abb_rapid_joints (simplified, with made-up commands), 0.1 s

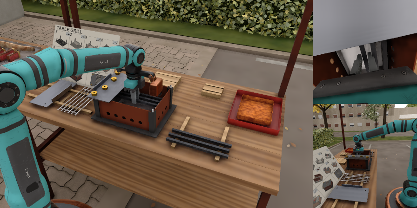R joints -2 -2 109 0 73 76, 626 20 76, 0 0 -100, 96 27 0, 17. Base. Camera -106 -711 796, 62 52 -59, 64 -77 0
MoveAbsJ [-2.1,-2.0,108.6,-0.2,73.3,76.3], v10, fine, tool0;
g_MoveTo 17.5;
Set_base [0.0,0.0,0.0];

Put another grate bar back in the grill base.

MoveAbsJ [-2.0,-2.2,108.0,-0.2,74.1,76.3], v30, fine, tool0;
g_MoveTo 26.5;
Set_base [-0.1,0.0,0.0];
